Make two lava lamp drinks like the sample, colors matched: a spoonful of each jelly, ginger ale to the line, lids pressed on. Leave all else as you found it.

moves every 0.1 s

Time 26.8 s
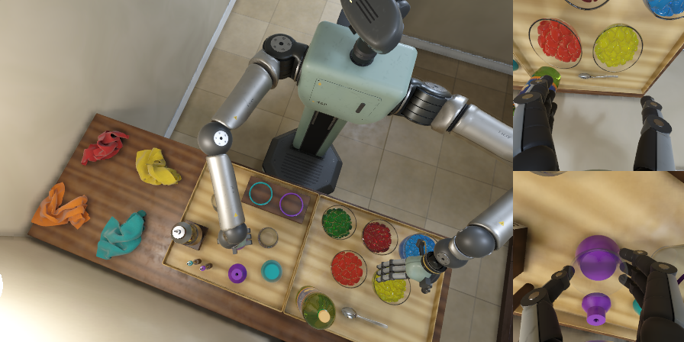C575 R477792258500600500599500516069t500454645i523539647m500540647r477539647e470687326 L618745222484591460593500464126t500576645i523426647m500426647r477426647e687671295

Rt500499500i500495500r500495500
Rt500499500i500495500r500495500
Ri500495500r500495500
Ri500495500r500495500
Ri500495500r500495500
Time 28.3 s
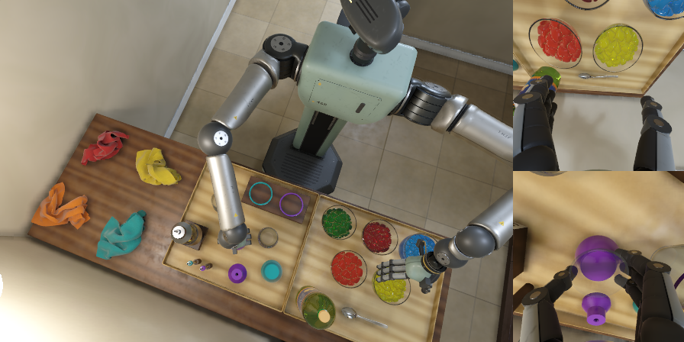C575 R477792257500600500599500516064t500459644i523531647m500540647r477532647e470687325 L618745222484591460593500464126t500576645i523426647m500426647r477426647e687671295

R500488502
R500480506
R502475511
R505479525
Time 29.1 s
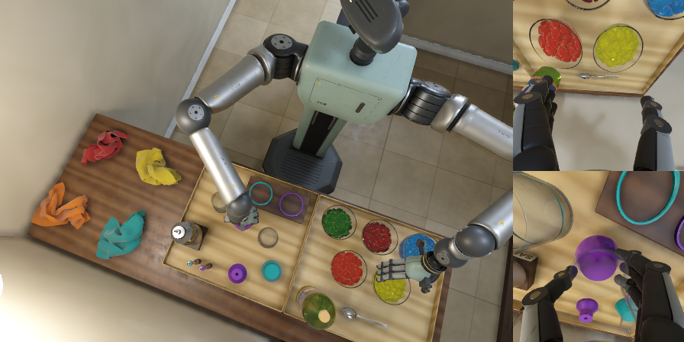C575 R486781280500600499599501515064t500458644i523531647m500540647r477532647e455678339 L617745222485591460593500464126t500576645i523426647m500426647r477426647e687671295

R539497538
R544497533
R546496531
R547497528
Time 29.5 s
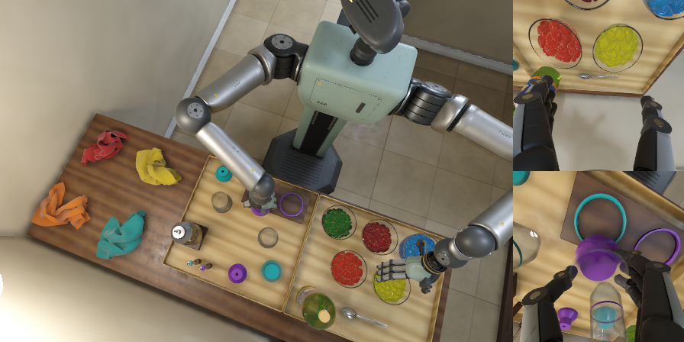C575 R505780293499600499599501516064t500458644i523531647m500540647r477532647e455677339 L618745222485591461593500464126t500576645i523426647m500426647r477426647e687671295

R549497522
R551497510e531500474
R552498501e538500471
R546502497e535503475
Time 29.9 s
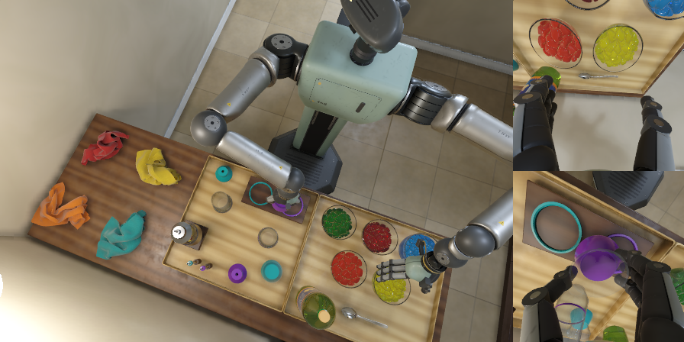C575 R527779296499600499599501516064t500458644i523531647m500540647r477532647e467677329 L618745222485591460593500464126t500576645i523426647m500426647r477426647e687671295

R534507498
R518509499
R505509501
R500506502
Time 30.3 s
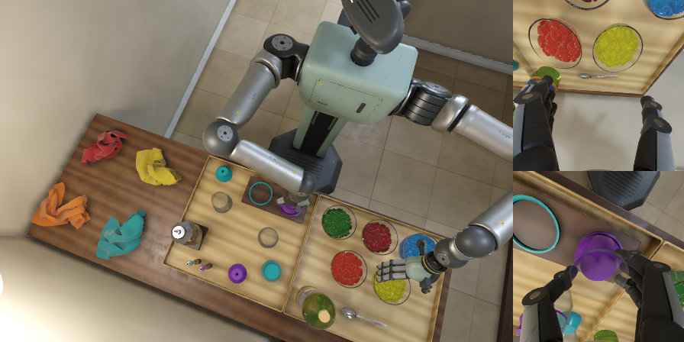C575 R534784295500600500599500516064t500458644i523531647m500540647r477532647e474680323 L617745222484591460593500464126t500576645i523426647m500426647r477426647e687671295

hold
hold
hold
R500501500
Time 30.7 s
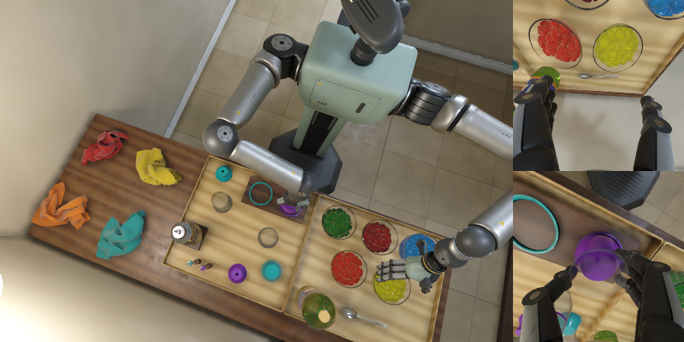C575 R535784295500600499599500516064t500458644i523531647m500540647r477532647e474680323 L618745222484591460593500464126t500576645i523426647m500426647r477426647e687671295

R500503499500500498500
R500505499
R499506499499501498500
R500507500
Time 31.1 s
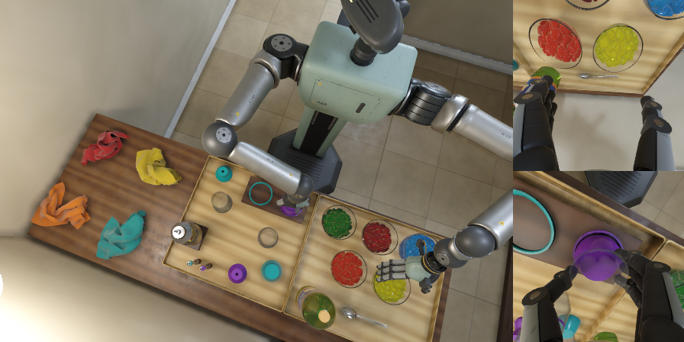C575 R535787294502600499599498515064t500458644i523531647m500540647r477532647e473682324 L617745222485591460593500464126t500576645i523426647m500426647r477426647e687671295

R500507501500500499500
R500505501
R500503502
hold
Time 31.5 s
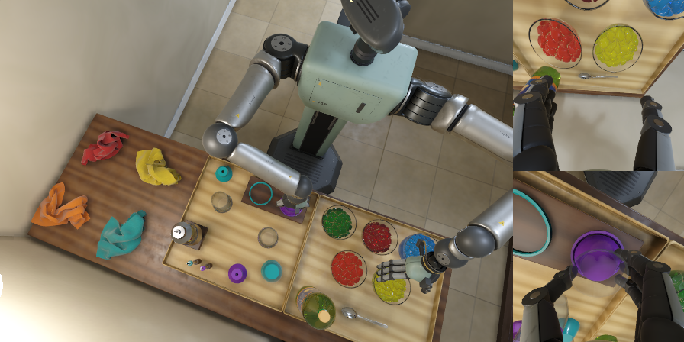C575 R535789294503600499599497515063t500459644i523531647m500540647r477532647e473684323 L618745222484591460593500464126t500576645i523426647m500426647r477426647e687671295

R499501502
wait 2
Rt500507500i500494499m500495500r500494499
Rt500501500i500499500m500499500r500499500
Rt500499500i500501500m500501500r500501500
hold
Rt500499500i500501500m500501500r500501500
Ri500501500m500501500r500501500
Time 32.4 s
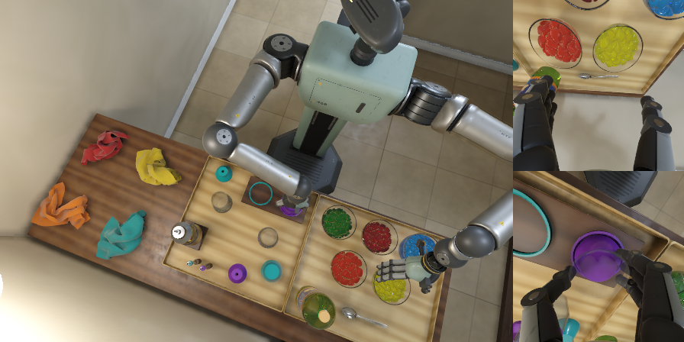C575 R535789294503600499599497515068t500456644i523533647m500542647r477534647e473684323 L618745222485591461593500464126t500576645i523426647m500426647r477426647e687671295

Rt500495500i500505500m500505500r500505500
Rt500491501i500512500m500508500r500513500
Rt500488501i500516500m500510500r500516500
Rt500488501i500516500m500511500r500516500
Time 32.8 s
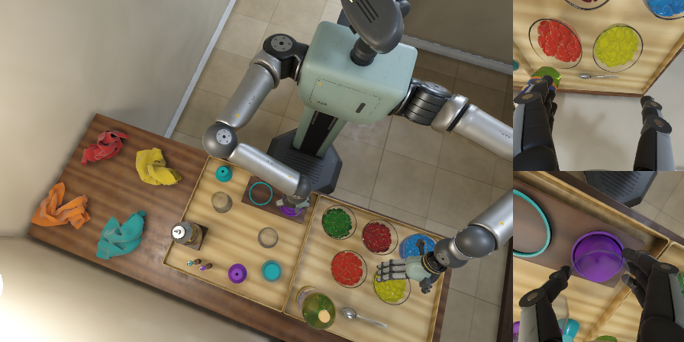C575 R535789294503600499599497515085t500448645i523546647m500550647r477547647e473685323 L618745222484591460593500464126t500576645i523426647m500426647r477426647e687671295

Rt500491500i500512499m500509500r500511499
Rt500496500m500505500
Rt500499500m500501500
Rt500501500m500499500r500501500
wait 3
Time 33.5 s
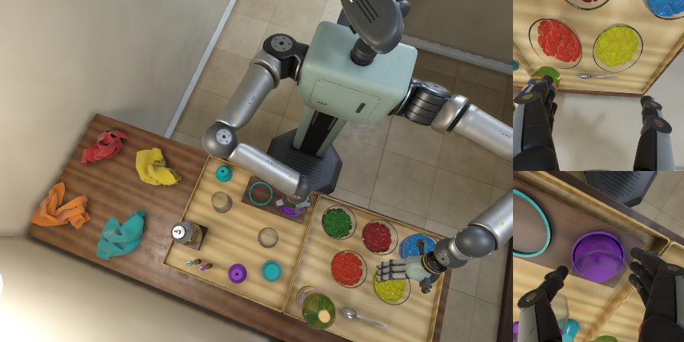C575 R535789294503600499599497515095t500443645i523555646m500556647r477555647e473684323 L618745222484591460593500464126t500576645i523426647m500426647r477426647e687671295

hold
R500492501
R499483500
R496472496
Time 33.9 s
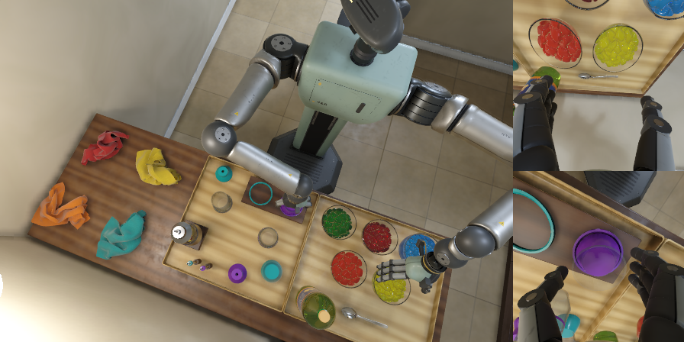C575 R535784293503600499599497515094t500443645i523555646m500556647r477555647e473682324 L618745222484591461593500464126t500576645i523426647m500426647r477426647e687671295

R491465490500502500500t500499500i500501500m500501500r500501500
R482465477500503501500e497477506
R473467465500504501500e500478505
R469469459501505501500e503481503
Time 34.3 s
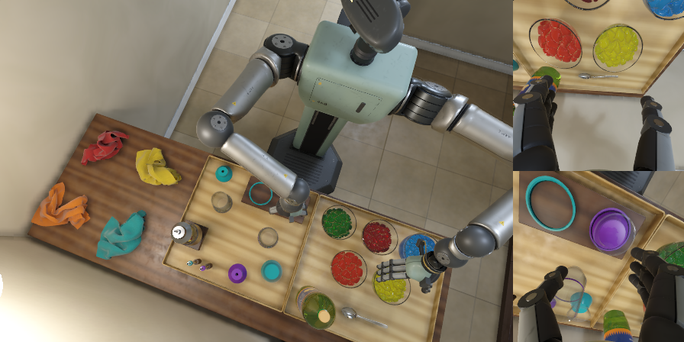C575 R526769282502600499599498510096t500443645i523555646m500556647r477556647e471673327 L618745222484591460593500464126t500576645i523426647m500426647r477426647e687671295

R468470457500506501500e511475501
R468471457500505501500e516477498
R470471459500505501500e518485495
R476477469500504501500e517492494
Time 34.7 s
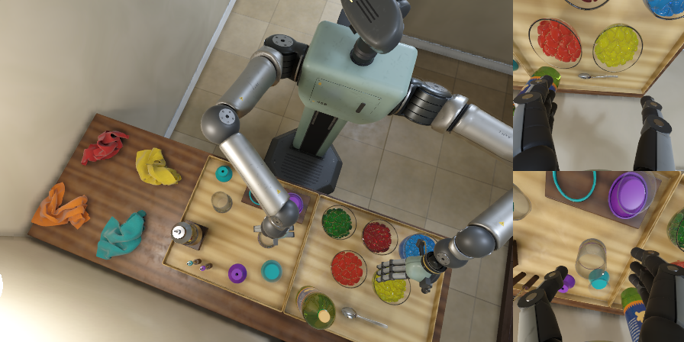C575 R513757263501600500600499502096t500443645i523555646m500556647r477556647e476664326 L618745222485591460593500464126t500576645i523426647m500426647r477426647e687671295

R483485479499503501500
R491493491
R496497498
hold
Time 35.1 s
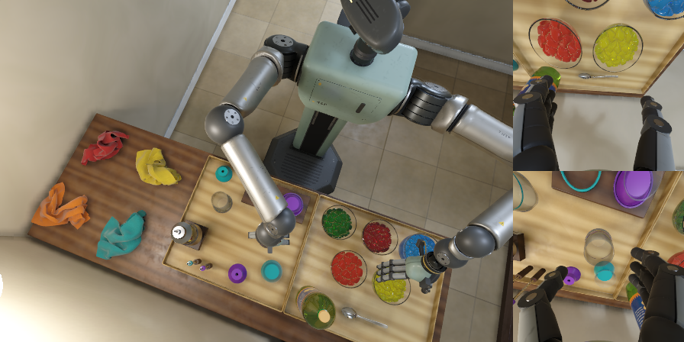C575 R509755259500600500600500501096t500443645i523555646m500556647r477556647e479663326 L618745222484591460593500464126t500576645i523426647m500426647r477426647e687671295

hold
R500506502t500502500i500499500m500499500r500498500
R500514501i500498500m500500499r500499500
R500524501t500507500i500496500m500497500r500497500
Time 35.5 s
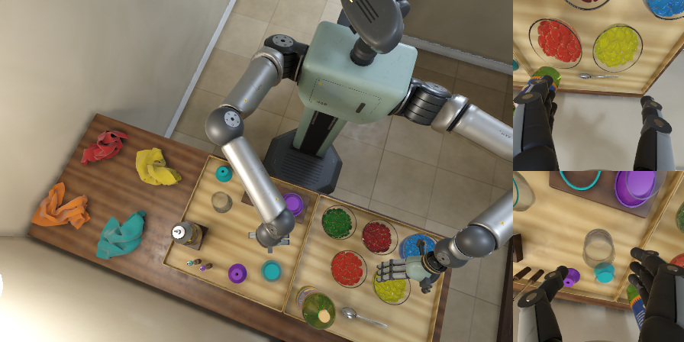C575 R509758259500600500600500501094t500444645i523555646m500556647r477555647e479665325 L618745222484591460593500464126t500576645i523426647m500426647r477426647e687671295

R499530501t500502500i500497500m500498500
R499532502i500499500m500499500r500499500
R500528502t500502500i500497500m500497500r500498500
R500522501t500499500i500499500m500499500
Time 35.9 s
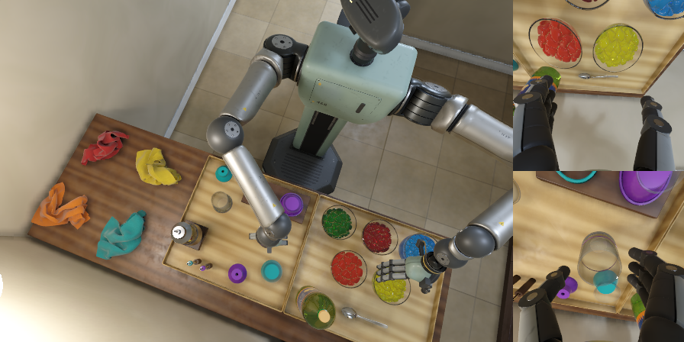C575 R509772259500600500600500501089t500447645i523552646m500553647r477553647e479672323 L617745222485591461593500464126t500576645i523426647m500426647r477426647e687671295

R500518502i500499500r500499500
R499513502t500506500i500496500m500496500r500496500
R499508502500500500500t500500499i500500501m500499500r500499500
R499504501t500503500i500498500m500498500r500498500
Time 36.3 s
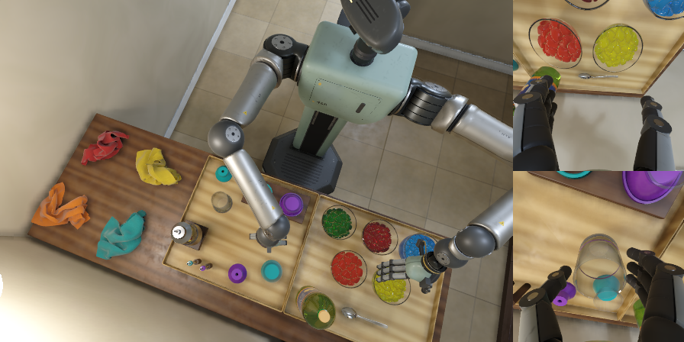C575 R509777259500600500600500501085t500448645i523550647m500551647r477550647e479676322 L618745222484591460593500464126t500576645i523426647m500426647r477426647e687671295

Rt500499500i500502500r500501500
Rt500499500i500501500
Rt500501500i500498500m500498500r500498500
Rt500504500i500495500m500495500r500495500
Rt500505500m500495500
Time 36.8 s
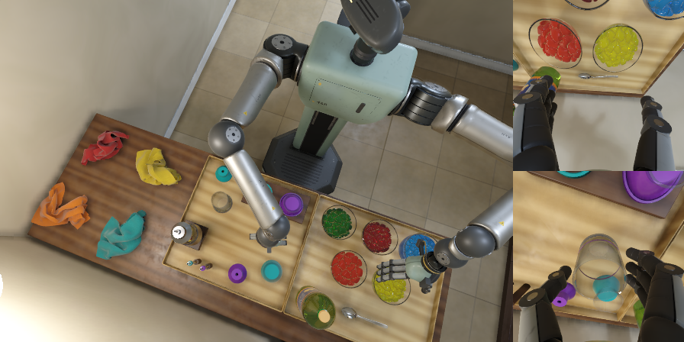C575 R509777259500600500600500501081t500450645i523548647m500548647r477548646e479677322 L618745222484591460593500464126t500576645i523426647m500426647r477426647e687671295

Ri500495500m500495500r500495500
Ri500495500m500495500r500495500
Rt500502500i500495500m500495500r500495500
Rt500502500i500495500m500495500r500495500
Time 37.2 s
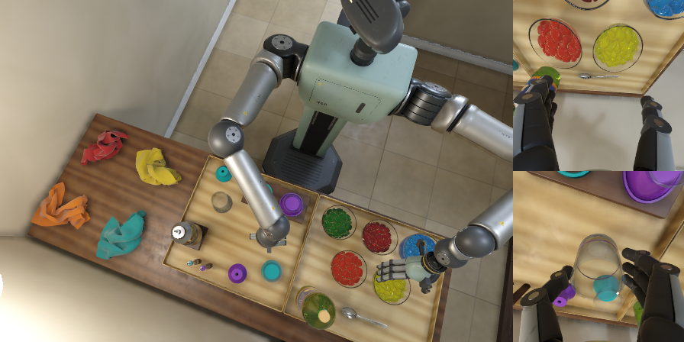C575 R509777259500600500600500501073t500452645i523542647m500543647r477543646e479677322 L618745222484591460593500464126t500576645i523426647m500426647r477426647e687671295

Rt500503500i500495500m500495500r500495500
Rt500504500i500495500m500499500r500495500
Rt500499500i500495500r500495500
Ri500495500r500495500
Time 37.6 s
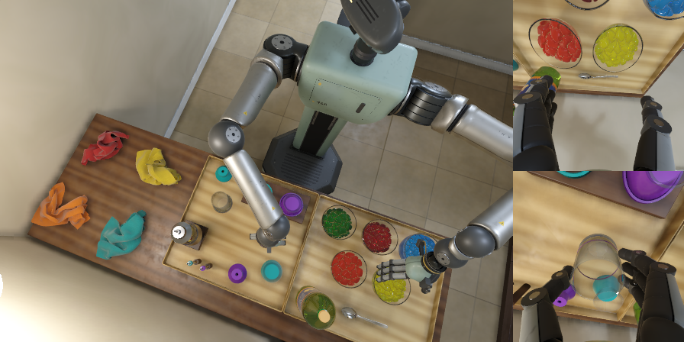C575 R509777259500600500600500501072t500453645i523537647m500543647r477537647e479677322 L618745222484591460593500464126t500576645i523426647m500426647r477426647e687671295

Ri500495500r500495500
Ri500495500r500495500
Ri500499500r500495500
Ri500501500r500499500
Rt500507500i500498500m500497500r500499500
Rt500514499i500494499m500494500r500496499
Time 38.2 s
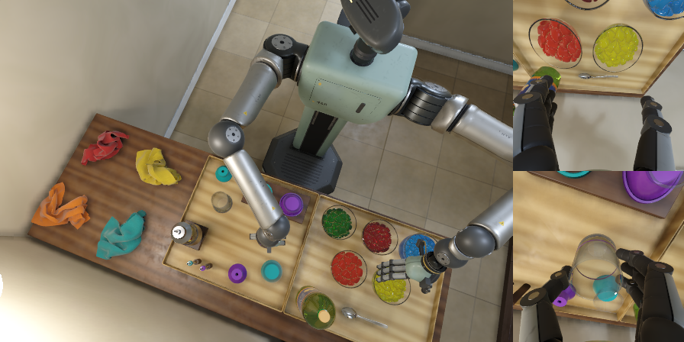C575 R509777259500600500600500501071t500453645i523534647m500541647r477534647e479677322 L618745222484591460593500464126t500576645i523426647m500426647r477426647e687671295

Rt500518498i500491498m500492499r500492498
Rm500492499
Rt500517498i500490498m500490499r500490498
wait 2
R500492502
R500485502e504489500
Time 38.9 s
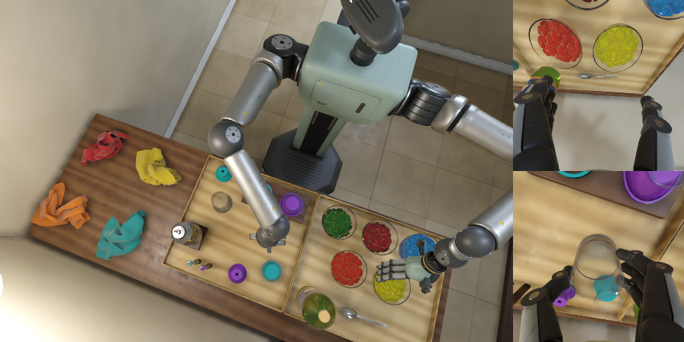C575 R509777259500600500600500501068t500454645i523533646m500541646r477533646e479676322 L618745222484591461593500464126t500576645i523426647m500426647r477426647e687671295

R502475504
R506467510
R513464521
R521466532
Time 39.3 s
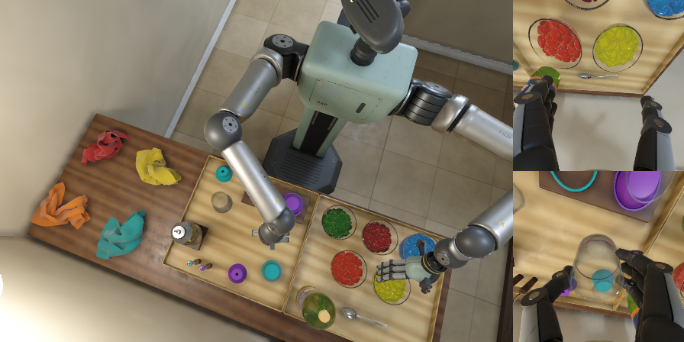C575 R513764263500600500600500501068t500454645i523533646m500541646r477533646e477667325 L618745222485591461593500464126t500576645i523426647m500426647r477426647e687671295

R527472540e496478511
R531478544e501475510
R533482547501499500500e502479508
R533483546e502486505
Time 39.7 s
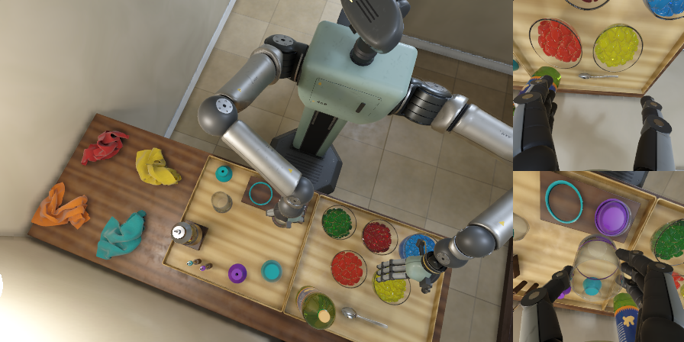C575 R526754281499600499600501501068t500454645i523533646m500541646r477533646e475657330 L618745222484591460593500464126t500576645i523426647m500426647r477426647e687671295

R528488540501500500500e503493502
R520494531e504497500
R512502518
R505507508
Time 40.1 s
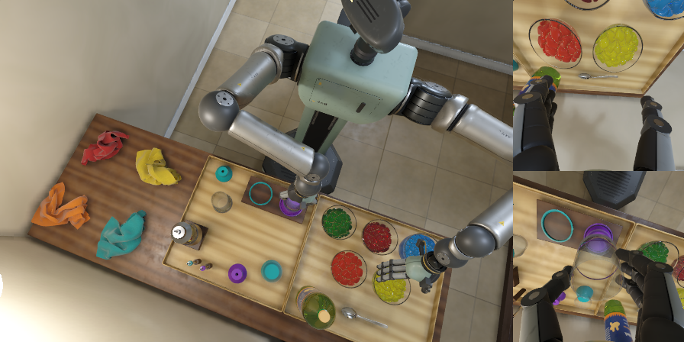C575 R535751293499600500600501501068t500454645i523533646m500541646r477533646e476655331 L618745222484591461593500464126t500576645i523426647m500426647r477426647e687671295

R501506503
hold
hold
hold
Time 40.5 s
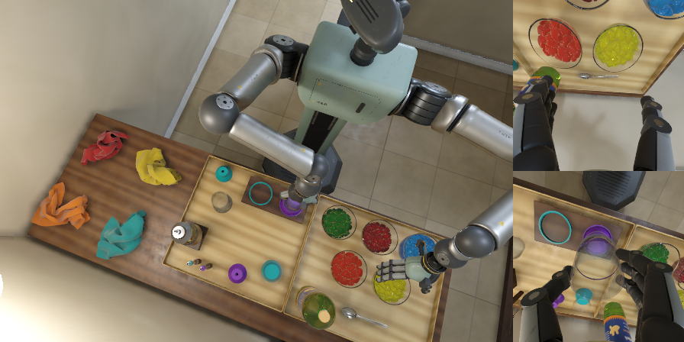C575 R536754294499600500600501501068t500454645i523533646m500541646r477533646e476656330 L617745222484591461593500464126t500576645i523426647m500426647r477426647e687671295

R499504501
R498510501500500499500
R497516501
R496520501499500499500
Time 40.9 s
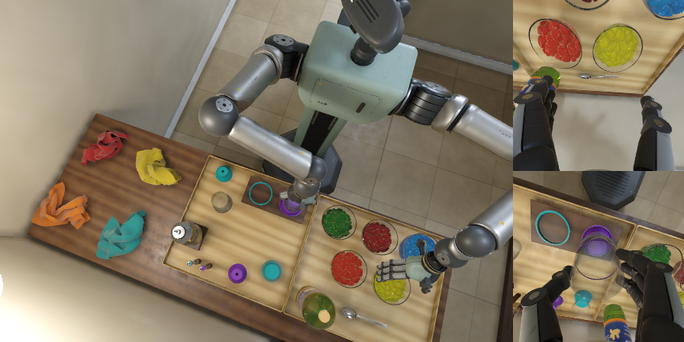C575 R536758294500600500600500501068t500454645i523533646m500541646r477533646e476659329 L618745222484591460593500464126t500576645i523426647m500426647r477426647e687671295

R497519501499500499500
R499514502
R500509502
R500506502t500512499i500493499m500493499r500493499
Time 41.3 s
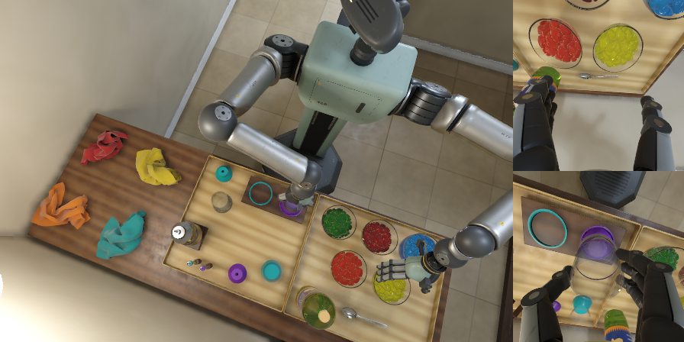C575 R535765294501600500600499501068t500454645i523533646m500541646r477533646e475664328 L618745222485591460593500464126t500576645i523426647m500426647r477426647e687671295

R499503501t500504500i500498500m500498500r500497500
Rt500499500i500501500m500501500r500501500
hold
Rt500499500i500501500m500501500r500501500
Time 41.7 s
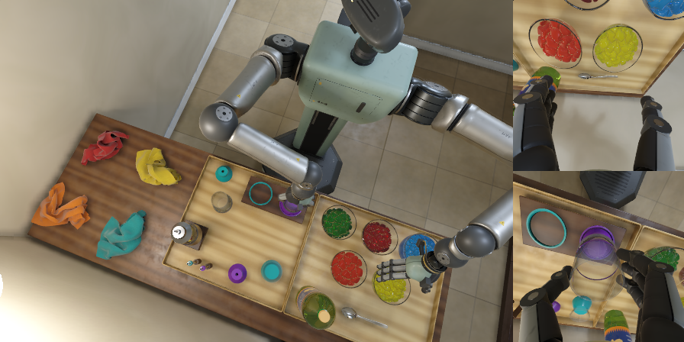C575 R535765294501600500600499501072t500453645i523535646m500542646r477535647e475664327 L618745222484591460593500464126t500576645i523426647m500426647r477426647e687671295

Rt500499500i500501500m500501500r500501500
Rt500497500i500503500m500503500r500503500
Rt500493500i500509500m500507500r500509500
Rt500491500i500518500m500509500r500517500
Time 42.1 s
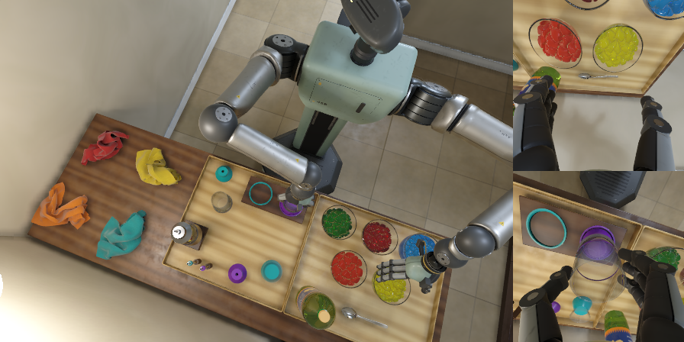C575 R535766294501600500600499501077t500450645i523538646m500545646r477538647e475664327 L618745222484591461593500464126t500576645i523426647m500426647r477426647e687671295

Rt500490500i500517500m500510500r500517500
Rt500494500i500511500m500506500r500511500
Rt500498500i500504500
Rt500501500
Rt500502500
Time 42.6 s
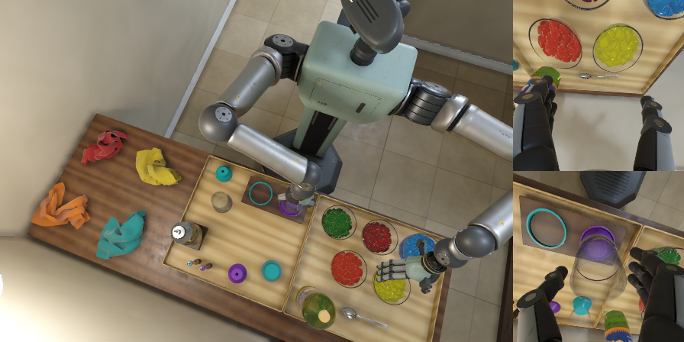C575 R535766294501600500600499501094t500443645i523554647m500554647r477554647e475664327 L618745222484591460593500464126t500576645i523426647m500426647r477426647e687671295

hold
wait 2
R499492502
R499484501
R498477495e502485505
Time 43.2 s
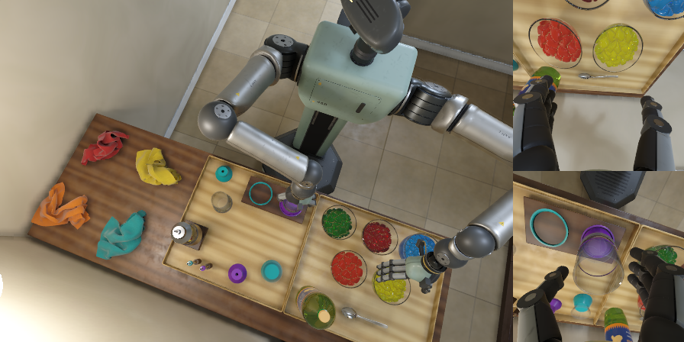C575 R535761293501600500600499501092t500444645i523554647m500554647r477554647e475663328 L618745222484591461593500464126t500576645i523426647m500426647r477426647e687671295

R495476488499499500500t500498500i500502500m500502500r500502500
R490487472498498500500t500497500i500503500m500503500r500503500
R486501457497497499500
R483510447496496499500
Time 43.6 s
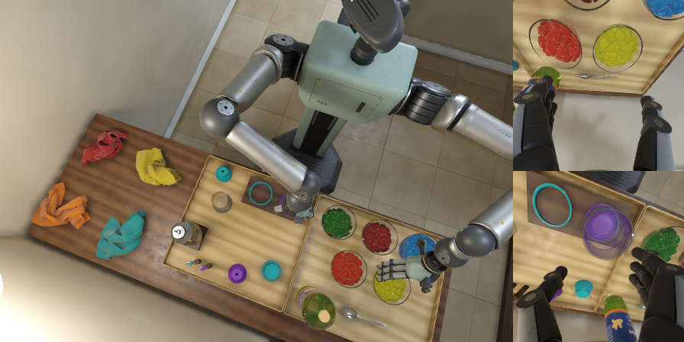C575 R530758279502600497600498505097t500442645i523557647m500556647r477556647e476660328 L618745222484591460593500464126t500576645i523426647m500426647r477426647e687671295

R482513446495496500500e514510488
R482513446495496500500e518510487
R482512445494496500500
R481512445494496500500
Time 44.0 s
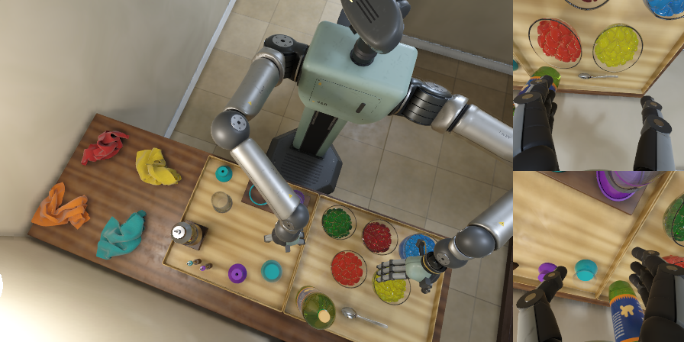C575 R522763254502600490599499511097t500442645i523557647m500557647r477557647e483665323 L618745222484591460593500464126t500576645i523426647m500426647r477426647e687671295

R481512446495496500500
R482513446495496500500
R483513448495496500500
R487510460495497500500
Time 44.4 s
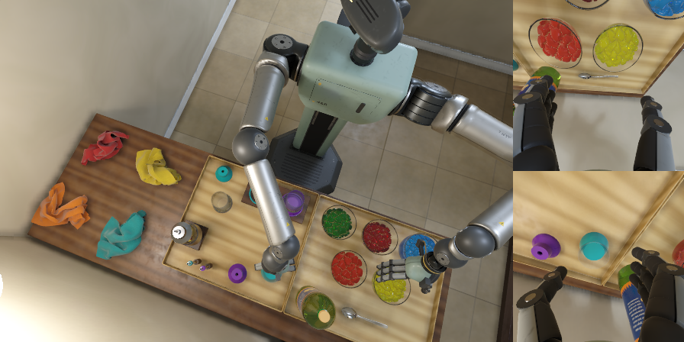C575 R514769231503599485599499517097t500442645i523557647m500557647r477557647e495675315 L617745222485591460593500464126t500576645i523426647m500426647r477426647e687671295

R492506475496498500500
R495502489
hold
hold
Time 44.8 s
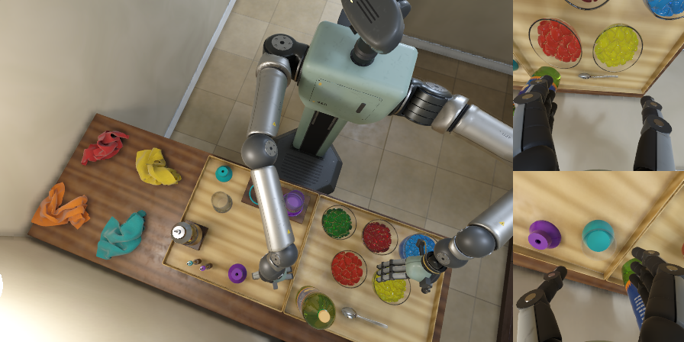C575 R513770226503598483598500518097t500442645i523557647m500557647r477557647e501680313 L618745222484591460593500464126t500576645i523426647m500426647r477426647e687671295

hold
R500505502t500502500i500499500m500498500r500499500
R500512502i500498500
R500523502
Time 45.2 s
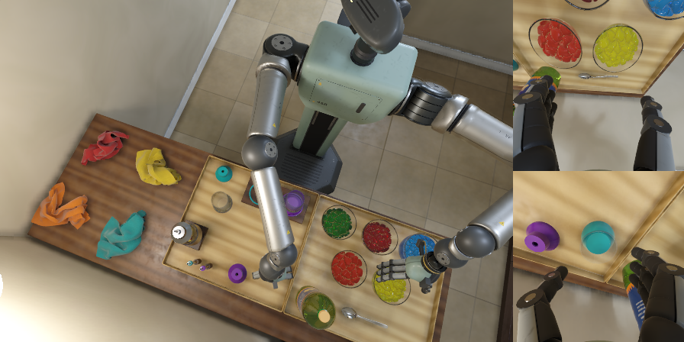C575 R513774226503598483598500518094t500443645i523556647m500555647r477556647e501682313 L618745222484591461593500464126t500576645i523426647m500426647r477426647e687671295

R500530502r500499500e510529497
R501533503e511532497
R500530503e512528498
R500525503e512523499
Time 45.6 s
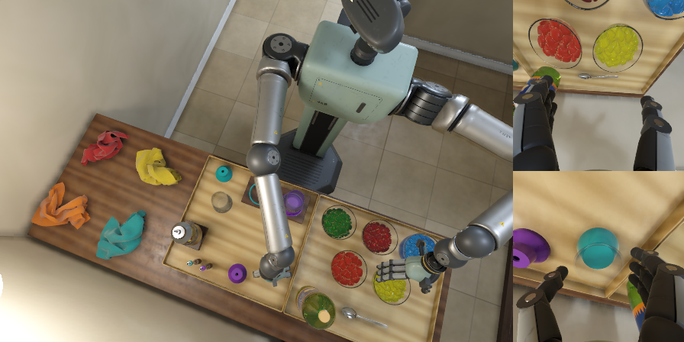C575 R513787226504598483598500518094t500443645i523555647m500555647r477556647e504693312 L618745222485591460593500464126t500576645i523426647m500426647r477426647e687670295

R500519502e511519499
R500513503e509515499
R500507503e507510500
R499502502e506506500
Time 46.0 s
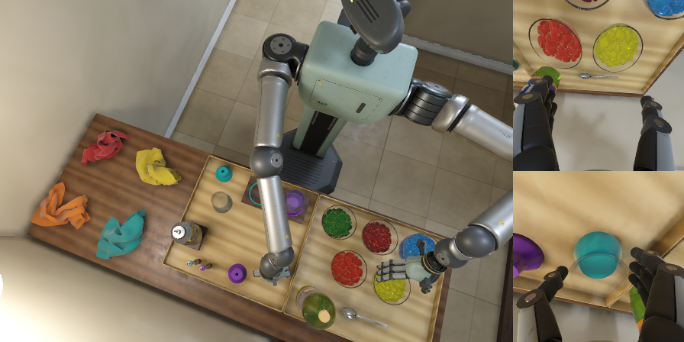C575 R513793226503598483598500518094t500443645i523555647m500555647r477556647e506698312 L618745222484591460593500464126t500576645i523426647m500426647r477426647e687671295

Re505504500
hold
Rt500501500i500499500m500498500r500499500
Rt500504500i500496500m500495500r500496500
Rm500495500
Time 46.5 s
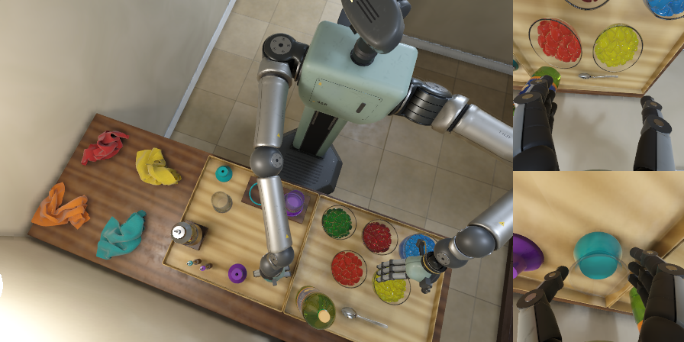C575 R513793226503598483598500518090t500445645i523553647m500552647r477554647e506698312 L618745222484591460593500464126t500576645i523426647m500426647r477426647e687671295

Rt500504500i500495500m500495500r500495500
Rt500503500i500495500m500495500r500495500
Rt500503500i500495500m500495500r500495500
Rt500503500i500495500m500495500r500495500
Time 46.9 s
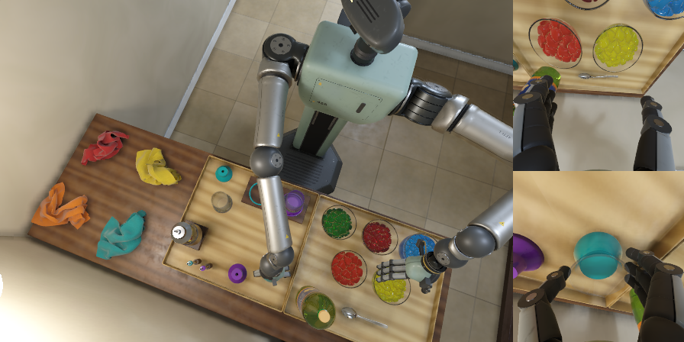C575 R513793226503598483598500518081t500448645i523548647m500547646r477548647e506698312 L618745222484591460593500464126t500576645i523426647m500426647r477426647e687671295

Rt500503500i500495500m500495500r500495500
Rt500504500i500495500m500495500r500495500
Rt500504500i500495500m500495500r500495500
Rt500504500i500495500m500495500r500495500
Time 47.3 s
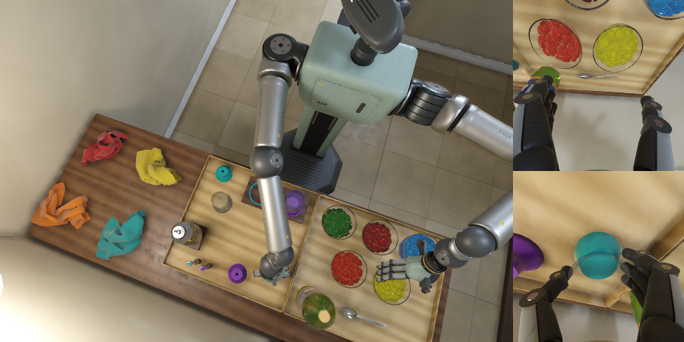C575 R513793226503598483598500518072t500452645i523542647m500541646r477542647e506698312 L618745222484591460593500464126t500576645i523426647m500426647r477426647e687671295

Rt500504500i500495500m500495500r500495500
Rt500504500i500495500m500495500r500495500
Rt500505500i500495500m500495500r500495500
Rt500500501i500495500m500501500r500495500
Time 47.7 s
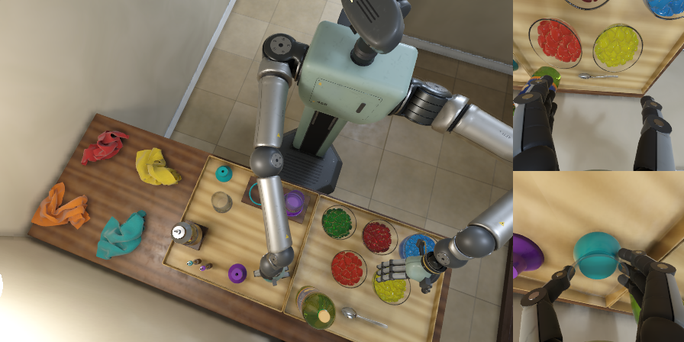C575 R513793226503598483598500518066t500455645i523537647m500538647r477537647e506698312 L618745222484591460593500464126t500576645i523426647m500426647r477426647e687671295

Ri500495500m500501500r500495500
Rt500499500i500495500r500495500
Ri500495500r500495500
Ri500495500r500495500
Ri500495500r500499500
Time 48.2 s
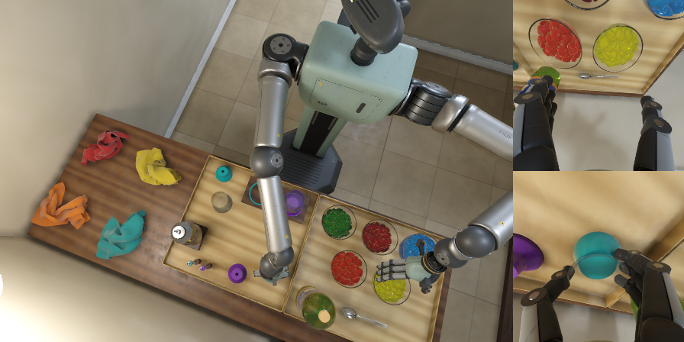C575 R513793226504598483598500518069t500453645i523531647m500539647r477531647e506698312 L618745222484591460593500464126t500576645i523426647m500426647r477426647e687671295

Rt500503500i500499500m500499500r500499500
Rt500510500i500497499m500495500r500497499
Rt500516498i500494498m500492499r500493498
Rt500517498i500492498m500492499r500492498
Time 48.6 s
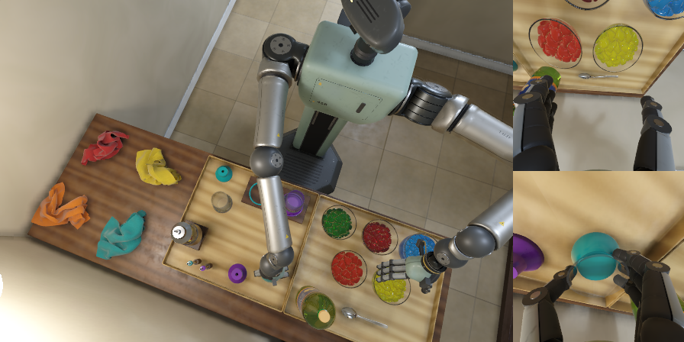C575 R513793226504598483598500518060t500459644i523529646m500537646r477530646e506698312 L618745222484591460593500464126t500576645i523426647m500426647r477426647e687671295

Rt500515498i500489498m500490499r500489498
Rt500514498i500488498m500489498r500489498
hold
hold
